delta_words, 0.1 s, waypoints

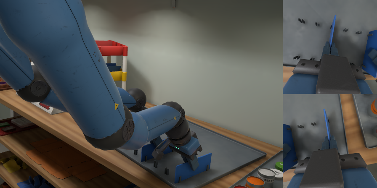R 191 479 904, 41 85 33, 63 0 -78, 7. L 87 479 1033, 42 85 33, 63 -1 -78, 7. Base. Camera 527, 2 27 96, 100 -6 0

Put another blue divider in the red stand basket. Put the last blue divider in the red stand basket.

R up 14 tipaway 0 close 7 L up 14 tipaway 0 close 7 B500500500
